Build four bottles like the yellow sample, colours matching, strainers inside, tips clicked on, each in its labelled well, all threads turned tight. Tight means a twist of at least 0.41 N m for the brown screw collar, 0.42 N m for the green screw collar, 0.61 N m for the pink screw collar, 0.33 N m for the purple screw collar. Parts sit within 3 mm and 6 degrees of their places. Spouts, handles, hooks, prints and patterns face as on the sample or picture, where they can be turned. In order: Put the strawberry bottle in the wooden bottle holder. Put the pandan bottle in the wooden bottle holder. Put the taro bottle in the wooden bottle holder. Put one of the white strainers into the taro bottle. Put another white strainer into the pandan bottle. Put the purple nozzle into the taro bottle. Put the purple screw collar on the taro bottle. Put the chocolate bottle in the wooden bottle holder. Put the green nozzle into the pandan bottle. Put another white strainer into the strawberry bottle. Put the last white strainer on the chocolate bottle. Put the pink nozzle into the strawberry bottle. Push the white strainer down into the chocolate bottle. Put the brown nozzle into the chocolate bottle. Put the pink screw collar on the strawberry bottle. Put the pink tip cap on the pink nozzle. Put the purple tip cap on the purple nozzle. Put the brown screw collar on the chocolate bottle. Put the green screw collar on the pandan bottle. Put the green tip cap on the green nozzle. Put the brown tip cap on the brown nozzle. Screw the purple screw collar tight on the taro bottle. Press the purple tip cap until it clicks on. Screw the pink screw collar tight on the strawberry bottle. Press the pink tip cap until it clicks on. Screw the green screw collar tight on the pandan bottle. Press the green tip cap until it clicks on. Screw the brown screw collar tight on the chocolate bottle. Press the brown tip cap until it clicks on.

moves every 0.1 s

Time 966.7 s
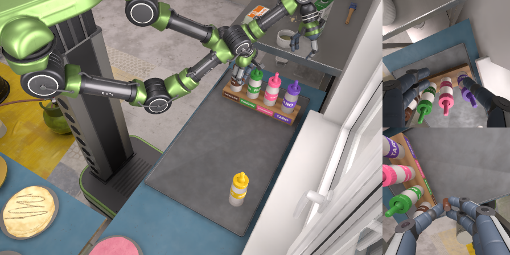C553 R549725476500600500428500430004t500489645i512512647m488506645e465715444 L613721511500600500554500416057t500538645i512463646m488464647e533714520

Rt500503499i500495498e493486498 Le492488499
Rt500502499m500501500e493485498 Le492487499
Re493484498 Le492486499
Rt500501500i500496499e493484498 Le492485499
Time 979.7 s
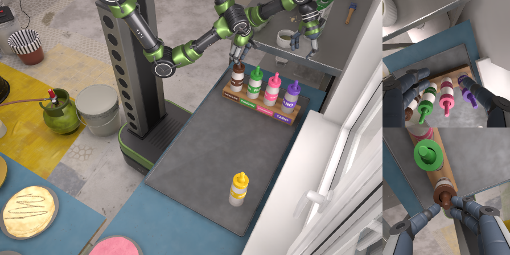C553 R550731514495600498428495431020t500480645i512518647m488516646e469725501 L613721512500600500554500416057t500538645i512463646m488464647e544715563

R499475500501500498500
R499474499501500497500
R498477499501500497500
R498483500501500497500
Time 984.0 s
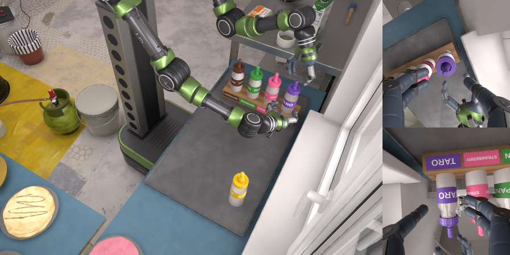C553 R594755462548534580414500552063t500459645i512539647m488539647e481714471 L605725480500600500549500413061t500539645i512462646m488462647e541710548

R499499501
L500499501
R499499502
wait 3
R502501507 L499505501500499500500t500499500i500501500m500501500
R507504514 L499512501500497500500
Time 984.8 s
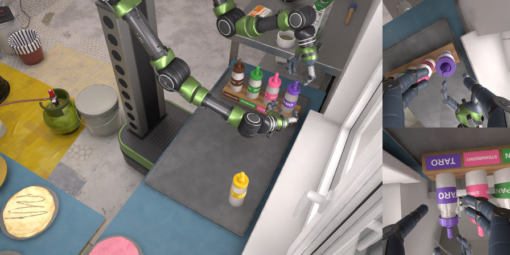C553 R595755463549534580414500552063t500459645i512539647m488539647e481714471 L605726480500600500549500413061t500539645i512462646m488462647e541710548

R513509525501500500500 L499524502500495500500
R518512532 L500533502500493499500
R519514536 L500537502500494499500
R518512533500501500500 L499536502500495500500
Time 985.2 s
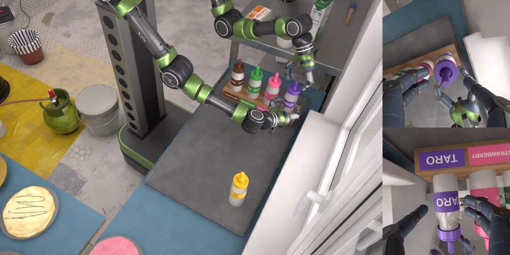C553 R600759472548534581414500551063t500459645i512539647m488539647e485712474 L605735480500600500554500416059t500539645i512462646m488463647e538713551

R514509526 L499526501
R510506519t500504500i500496500m500496500 L499518501t500496500i500504500m500504500
R505503511t500512500i500489500m500488500 L499509500500501499500t500495500i500505500m500505500
Rt500506500i500495500m500495500 L499503500500502499500t500495500i500505500m500505500
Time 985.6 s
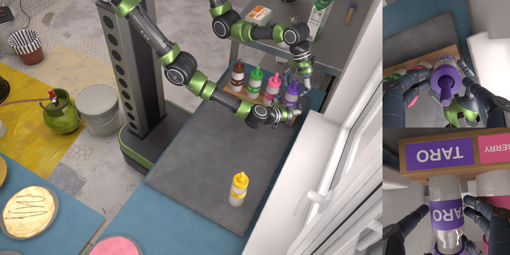C553 R604762478549534580415500552060t500461645i512538647m488538647e488711476 L605742480500600500556500417056t500537645i512464646m488464647e536715552

Rt500502500 Lt500495500i500505500m500505500
Rt500505499i500496499m500496499 L499499501500499500500t500495500i500505500m500505500
Rt500515497i500488498m500489498 L499499501500500500500t500497500i500502500m500503500
Rt500523494i500482496m500482496 L499500501500504500500t500489497i500508498m500508498
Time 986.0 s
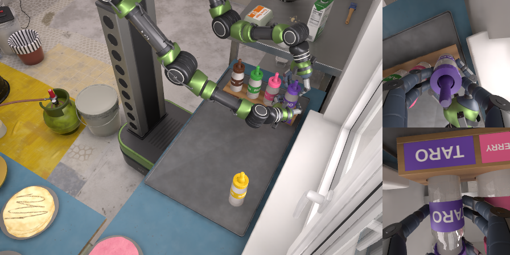C553 R604762479549534580415500552050t500466645i512533647m488533646e488711476 L605742480500600500556500417047t500533646i512469647m488469647e536715552

Rt500523493i500481495m500481496 L499500501500522500500t500481494i500514496m500514496
Rt500523493i500480495m500481495 L499500501500542500500t500480494i500515496m500515496
Rm500480495 L500499501500558500500i500515497m500516496
L500499501500565500500t500483496m500515497
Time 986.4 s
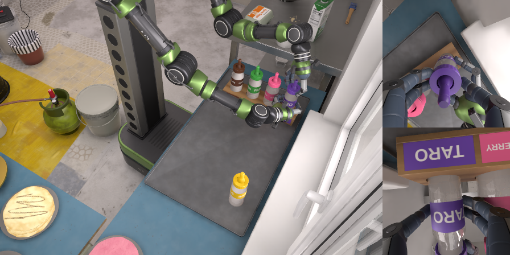C553 R604762479549534580415500552048t500469645i512533647m488533646e488711476 L605743480500600501532501405044t500530644i512470646m488470646e539713553

L500499500499567500500i500514497m500514497
L500499500499567501500t500484496i500513497
L500498500499567501500t500485496m500513497
L500498500500564501500t500489497i500509498m500510498
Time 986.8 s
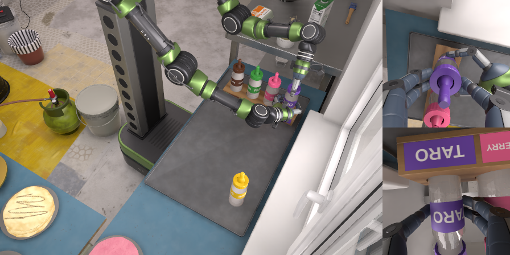C553 R604762479549534580415500552047t500468645i512533647m488533646e488711476 L605743480501600500453501412044t500531645i512470646m488470646e547706549

L499499500500548501500t500496499i500503499m500503499
L499499500500526501500t500501500i500499500m500499500
L499499501500492500500t500502500i500498500m500498500
L499499501500464500500t500503500i500497500m500497500
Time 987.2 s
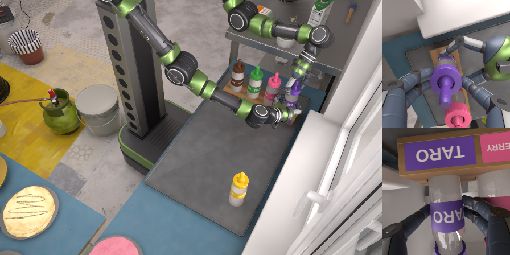C553 R604762479549534580415500552047t500468645i512533647m488533646e488711476 L605743480500600500424500435047t500533645i512469646m488469646e552701546

L499499501500444500500i500496500m500496500
L499499501499435500500t500502500
L498499501499433500500
L498499500499432499500m500498500
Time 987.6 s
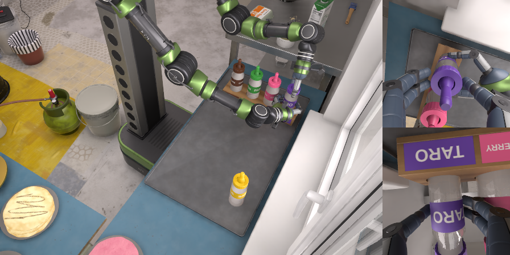C553 R604762479549534580415500552047t500468645i512533647m488533646e488711476 L605743481500600501479501402053t500536645i512465646m488466646e545710551

L498499500499432499500
L498499499499436499500
L499499499499453499500
hold
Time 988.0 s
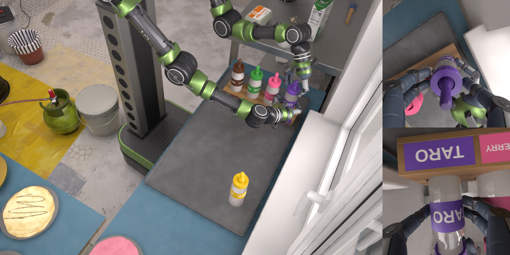C553 R604762479549534580415500552047t500468645i512533647m488533646e488711476 L605743481500600500547500412054t500536645i512465646m488465646e537715553

Lt500501500
Lt500501501
L499499501
L499499501500500500500
L499499501500499500500t500495500i500504500m500505500
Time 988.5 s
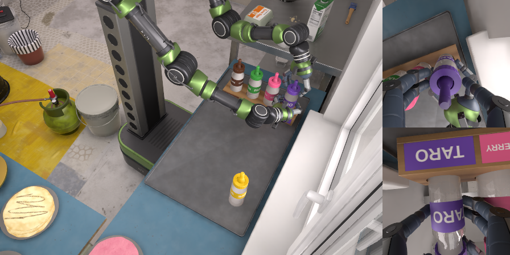C553 R604762479549534580415500552047t500468645i512533647m488533646e488711476 L605743480500600500555500416055t500537646i512465646m488465646e536715552

L499499501500498500500
L499499501500509500500t500495500i500504500
L498499501500530500500t500499500i500500501m500501500
L499499501500550500500t500492498i500505499m500506499
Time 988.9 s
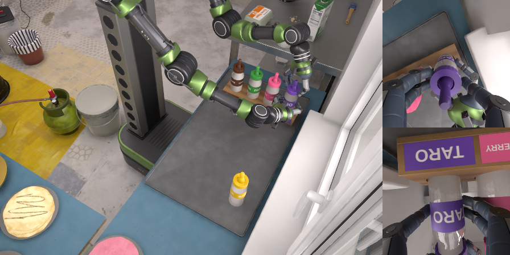C553 R604762479549534580415500552047t500469645i512533647m488533646e488711476 L605743481500600501541500409048t500533646i512468647m488468646e537715553

L499499500500562500500t500483495i500512497m500512497
L500499500500566500500t500477493i500517496m500517496
L500499500499568500500t500479494i500514497
L500498500499568501500i500515497m500517496
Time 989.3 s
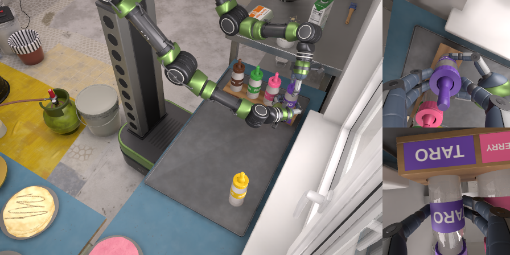C553 R604762479549534580415500552047t500469645i512533647m488533646e488711476 L605743481501600501470501405043t500530644i512470646m488470646e544710551

L499498500499568501500t500481495i500514497m500516496
L499498500499558501500t500490498i500507499m500508499
L499499500499539501500t500500499i500500499m500500501
L499499500500509500500t500501500i500498500m500498500
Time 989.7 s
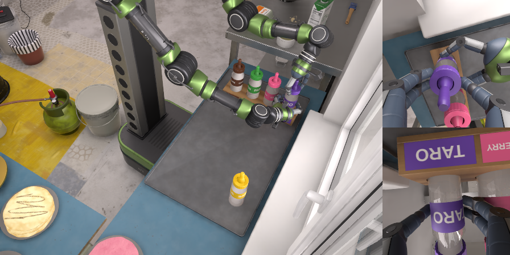C553 R604762479549534580415500552047t500469645i512533647m488533646e488711476 L605743480500600500424500435045t500531645i512470646m488469646e552701546

L499499501500476500500t500503500i500497500m500497500
L499499501500451500500t500503500i500497500m500496499
L499499501500438500500t500502500i500497500m500497500
L499499500499433500500
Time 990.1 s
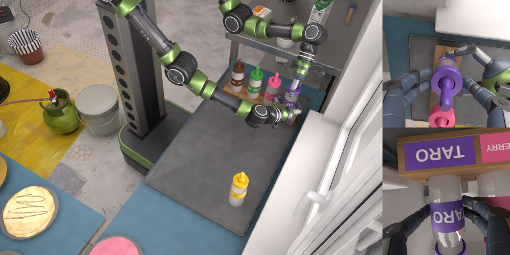C553 R604762479549534580415500552047t500468645i512533647m488533646e488711476 L605743481500600501461501408052t500535645i512466646m488465646e548706549

L498499500499432499500
L498499500499432499500
L498499500499432499500i500499500
L498499499499443499500t500496501i500504501m500505500
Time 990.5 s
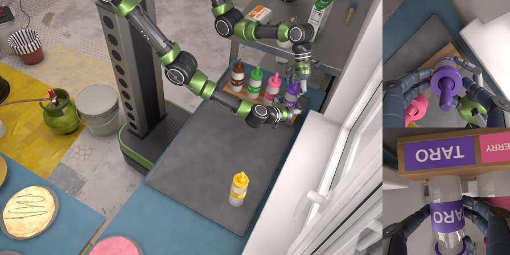C553 R604762479549534580415500552047t500468645i512533647m488533646e488711476 L605743481500600501535501406053t500535645i512466646m488465646e539714553

L499499499499462499500
L499498499499492500500t500496501m500505500
L499499501500524500500t500497500i500502500m500502500
L499499501500549500500t500489497i500508498m500509498
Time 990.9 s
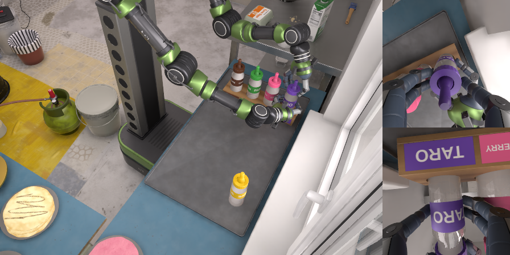C553 R604762479549534580415500552047t500469645i512533647m488533646e488711476 L605743480500600500541500409047t500533646i512468647m488468647e537715553

L499499501500562500500t500480494i500515496m500515497
L499499500500567500500t500479493i500515496m500515496
L499499500499568500500t500480494i500516496m500516496
L499498500499568500500t500482495i500515497
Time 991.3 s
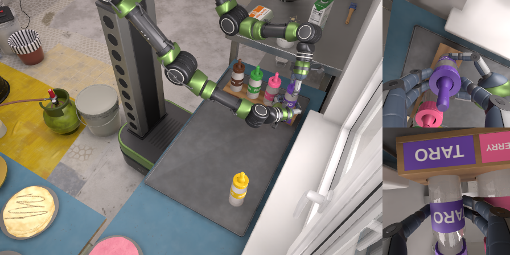C553 R604762479549534580415500552047t500469645i512533647m488533646e488711476 L605743481501600501470501405044t500530645i512470646m488469646e544710551

L499498500499568501500t500483496m500515497
L499498500500558501500t500491498i500507499m500508499
L499499500500539501500t500499500i500499500m500500501
L499499500500508500500t500501500i500498500m500498500
